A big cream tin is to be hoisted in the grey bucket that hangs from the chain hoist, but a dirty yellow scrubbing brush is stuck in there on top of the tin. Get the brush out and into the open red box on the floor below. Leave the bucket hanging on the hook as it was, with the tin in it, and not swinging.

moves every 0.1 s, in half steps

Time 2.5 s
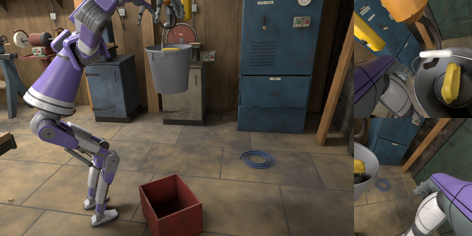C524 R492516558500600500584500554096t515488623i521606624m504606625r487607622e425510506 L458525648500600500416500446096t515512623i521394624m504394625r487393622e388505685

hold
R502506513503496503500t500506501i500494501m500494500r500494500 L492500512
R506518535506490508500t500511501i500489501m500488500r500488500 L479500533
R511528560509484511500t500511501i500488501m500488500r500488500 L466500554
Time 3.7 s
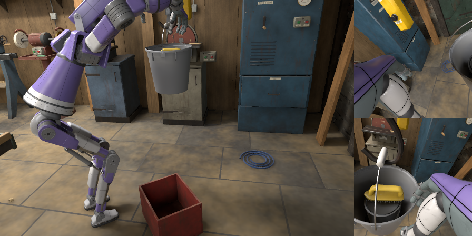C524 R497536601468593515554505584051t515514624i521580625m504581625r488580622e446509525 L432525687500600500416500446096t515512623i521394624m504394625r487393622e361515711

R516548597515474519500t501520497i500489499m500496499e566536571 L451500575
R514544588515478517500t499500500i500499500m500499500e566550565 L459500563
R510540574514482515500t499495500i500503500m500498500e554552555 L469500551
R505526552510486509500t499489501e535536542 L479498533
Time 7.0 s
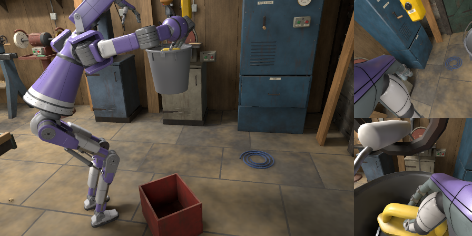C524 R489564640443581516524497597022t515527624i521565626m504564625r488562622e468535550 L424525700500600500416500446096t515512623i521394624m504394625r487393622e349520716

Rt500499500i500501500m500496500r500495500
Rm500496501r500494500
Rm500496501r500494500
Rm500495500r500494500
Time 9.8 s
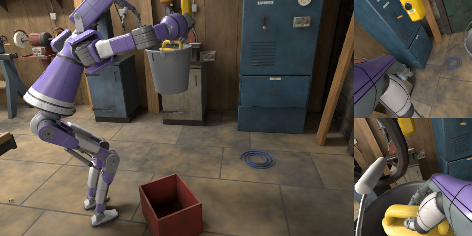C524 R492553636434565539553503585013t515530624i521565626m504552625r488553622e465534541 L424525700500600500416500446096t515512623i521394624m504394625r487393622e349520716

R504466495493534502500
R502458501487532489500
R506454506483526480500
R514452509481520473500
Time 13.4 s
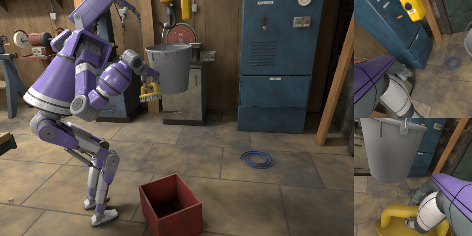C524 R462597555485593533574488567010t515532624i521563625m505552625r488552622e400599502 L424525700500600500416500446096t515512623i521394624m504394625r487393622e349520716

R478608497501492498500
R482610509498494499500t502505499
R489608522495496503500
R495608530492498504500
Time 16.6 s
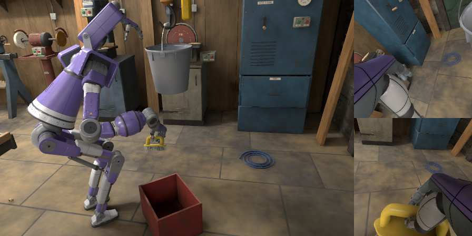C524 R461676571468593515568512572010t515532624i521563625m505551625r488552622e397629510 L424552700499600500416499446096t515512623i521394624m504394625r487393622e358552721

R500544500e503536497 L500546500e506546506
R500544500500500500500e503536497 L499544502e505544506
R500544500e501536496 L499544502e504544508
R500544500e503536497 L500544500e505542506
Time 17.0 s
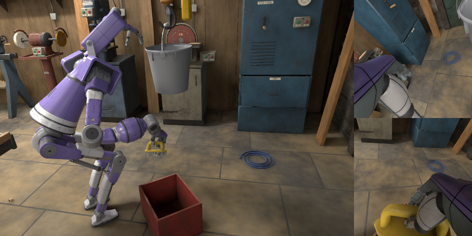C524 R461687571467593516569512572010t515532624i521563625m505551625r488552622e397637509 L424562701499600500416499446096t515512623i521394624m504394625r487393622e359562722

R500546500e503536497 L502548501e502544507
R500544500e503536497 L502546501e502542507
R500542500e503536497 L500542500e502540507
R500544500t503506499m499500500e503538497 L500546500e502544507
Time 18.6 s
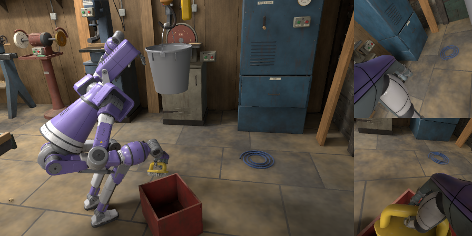C524 R461722571467593516569512572009t516532624i521562626m505550625r488550622e399665508 L424597700499600500416499446096t515512623i521394624m504394625r487393622e361595727

R500534500e501524498 L498534499e501534504
R500538500e501524498 L498536499e503536505
R500536500e501524498 L499536497501500498500e503536505
R500532500e501522498 L499530497e503532505
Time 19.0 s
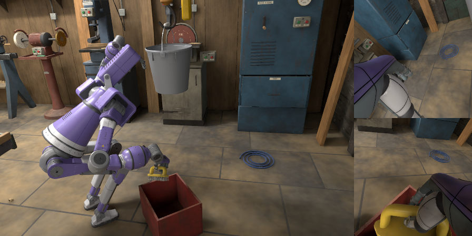C524 R461729571467593516569512572009t516532624i521562626m505550625r488550622e399670508 L424605700500600500416500446096t515512623i521394624m504394625r487393622e361602728

R500524500501500498500e501516496 L498524499e503526503
R500518500e501506496 L500518500
Re503500497 L500510500
hold
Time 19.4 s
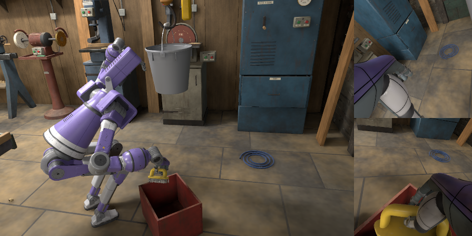C524 R461732571468593516569511572009t516532624i521562626m505550625r488550622e399672507 L424607700500600500416500446096t515512623i521394624m504394625r487393622e362606729

R500502500
hold
L500502500
hold
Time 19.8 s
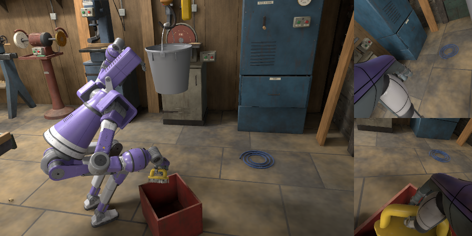C524 R461732571468593516569511572009t516532624i521562626m505550625r488550622e399672507 L424608700500600500416500446096t515512623i521394624m504394625r487393622e362606729

R516510503505500506500
R536526505509502511500
R544548506511502512500
R534566504508502509500
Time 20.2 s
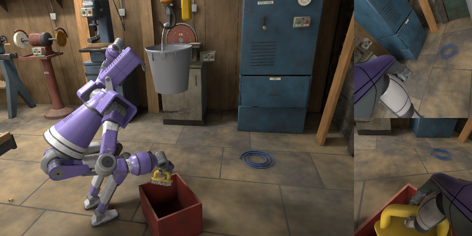C524 R467737572463590521569512572009t516532624i521562626m505550625r488550622e406676508 L424608700500600500416500446096t515512623i521394624m504394625r487393622e362606729

R518580503
R508590502502500501500t500506499i500494498
R502592501
R500592500
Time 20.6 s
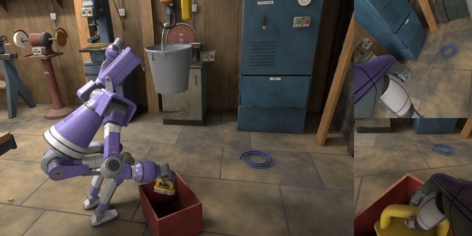C524 R469755573461589523568511572009t515532625i521562625m505550625r488550622e411684514 L424608700500600500416500446096t515512623i521394624m504394625r487393622e362606729

R500592500
R498594499
R500594500
R500592500
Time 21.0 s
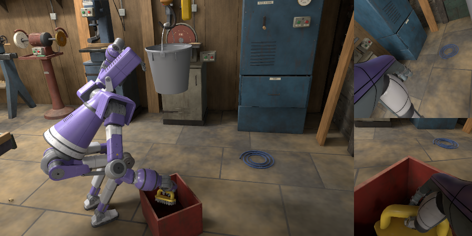C524 R469776573461589523568511572009t515532625i521562625m505550625r488550622e413692523 L424608700500600500416500446096t515512623i521394624m504394625r487393622e362606729

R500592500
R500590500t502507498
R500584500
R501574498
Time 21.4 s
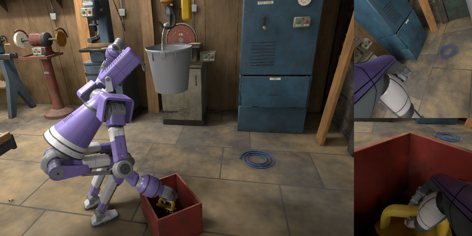C524 R469795573461589523568511572009t515532624i521562625m505550625r488550622e418701534 L424608700500600500416500446096t515512623i521394624m504394625r487393622e362606729

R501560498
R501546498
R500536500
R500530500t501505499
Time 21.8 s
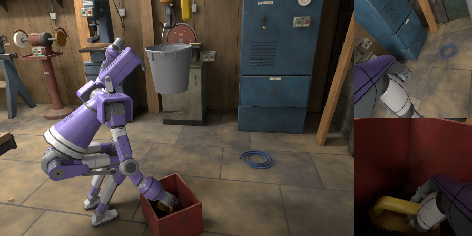C524 R469804573461589523569511572003t516536624i521559624m505549625r488550622e424704544 L424608700500600500416500446096t515512623i521394624m504394625r487393622e362606729

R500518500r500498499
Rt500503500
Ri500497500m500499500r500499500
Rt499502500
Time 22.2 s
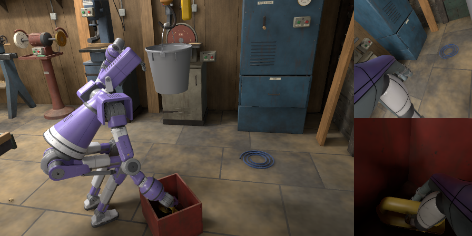C524 R469805573461589523569511572002t516536624i521558625m505548625r488548621e427705546 L424608700500600500416500446096t515512623i521394624m504394625r487393622e362606729

Rt500503499i500497499m500498500
Rt500505499i500496499
Rt501503499i500497499
Rt500501500i500500501m500501500
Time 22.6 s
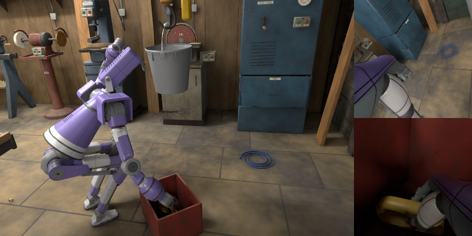C524 R469805573461589523569511572000t515537624i521557625m505547625r488548621e427705546 L424608700500600500416500446096t515512623i521394624m504394625r487393622e362606729

Rt500499500i500501500m500502500r500501500
Rt500498500i500502500m500503500r500502500
Rt501497500i500502500m500503500r500503500
Rt501497500i500503500m500503500r500504500
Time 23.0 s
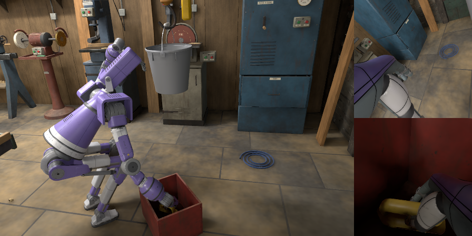C524 R469805573461589523569511572006t515534624i521561625m505550625r488551621e427705546 L424608700500600500416500446096t515512623i521394624m504394625r487393622e362606729

Rt501494500i500506500m500509500r500509500
Rt500487500i500513500m500514500r500514500
Rt500480499i500520499m500517500r500517500
Rt500483499i500519499m500520500r500519501
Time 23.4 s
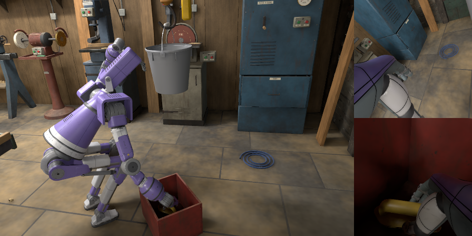C524 R469805573461589523569511572038t515518624i521577625m505566625r488567621e427705546 L424608700500600500416500446096t515512623i521394624m504394625r487393622e362606729

Rt500493500i500508500m499519500r500514500
Rt500500501i500499501m499515500r500509500
R500496500i500494501m499510500
R501480498m500501500
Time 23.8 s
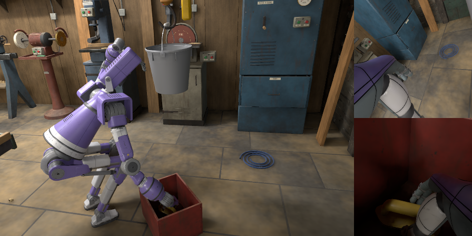C524 R469805573461589523569511572052t515515625i521580626m504583625r488578621e426705546 L424608700500600500416500446096t515512623i521394624m504394625r487393622e362606729

R501462498m500495501
R500442500
R500430500
R500414500m500498500
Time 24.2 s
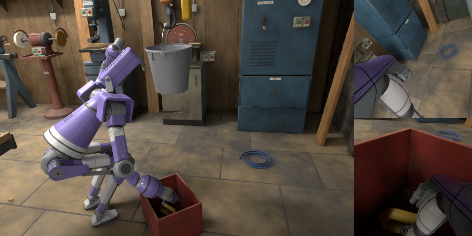C524 R469793573462590522569511572047t515515625i521578626m504579626r488579621e419701536 L424608700500600500416500446096t515512623i521394624m504394625r487393622e362606729

R500404500
R499398502
R497396501
R500396500
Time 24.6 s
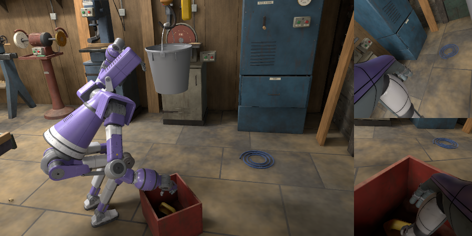C524 R469772573462590522569511572047t515515625i521578626m504578626r488579621e412692523 L424608700500600500416500446096t515512623i521394624m504394625r487393622e362606729

R500396500
R502402501
R500412500
R503422499
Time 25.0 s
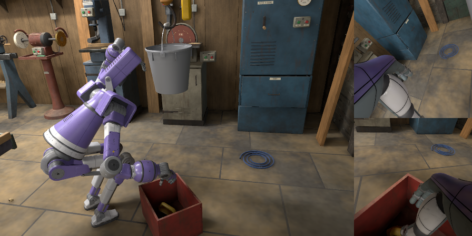C524 R469752573462590523569511572047t515515625i521578626m504578626r488579621e410683513 L424608700500600500416500446096t515512623i521394624m504394625r487393622e362606729

R501438498
R500466500
R500488500
hold
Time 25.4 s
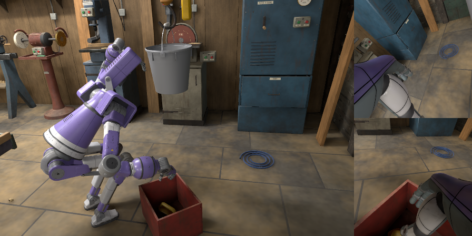C524 R469746573462589523569511572047t515515625i521578626m504578626r488579621e410679510 L424608700500600500416500446096t515512623i521394624m504394625r487393622e362606729

hold
hold
hold
hold
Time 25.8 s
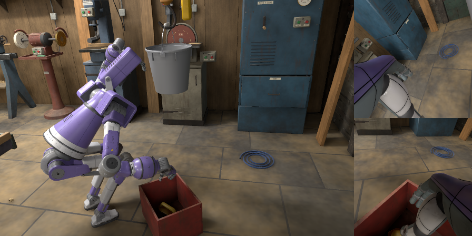C524 R469746573461589523569511572047t515515625i521578626m504578626r488579621e410679510 L424608700500600500416500446096t515512623i521394624m504394625r487393622e362606729

hold
hold
hold
hold
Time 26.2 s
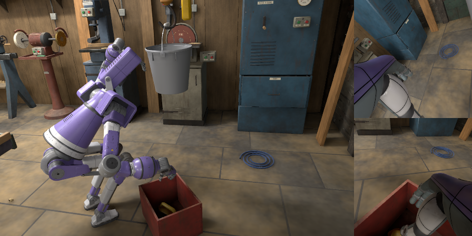C524 R469746573461589523569511572047t515515625i521578626m504578626r488579621e410679510 L424608700500600500416500446096t515512623i521394624m504394625r487393622e362606729

done
